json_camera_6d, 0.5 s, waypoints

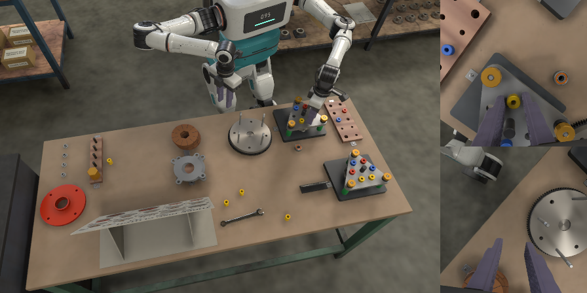R 19 -187 1301, 0 54 84, 70 60 -38, 37. L 390 -121 1339, 0 54 84, -53 72 -46, 29. Base. Camera 1157, 0 -54 -84
{"right": {"position": [0.019, -0.187, 1.301], "rotation": [0.713, -0.590, 0.380, 0.702, 0.600, -0.384], "gripper": 0.037}, "left": {"position": [0.390, -0.121, 1.339], "rotation": [0.849, 0.445, -0.284, -0.528, 0.716, -0.457], "gripper": 0.029}, "base": [0.000, 0.000, 0.000]}

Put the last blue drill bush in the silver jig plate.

{"right": {"position": [0.019, -0.187, 1.301], "rotation": [0.714, -0.589, 0.379, 0.700, 0.601, -0.386], "gripper": 0.037}, "left": {"position": [0.404, -0.144, 1.310], "rotation": [0.849, 0.445, -0.284, -0.528, 0.716, -0.457], "gripper": 0.032}, "base": [0.000, 0.000, 0.000]}
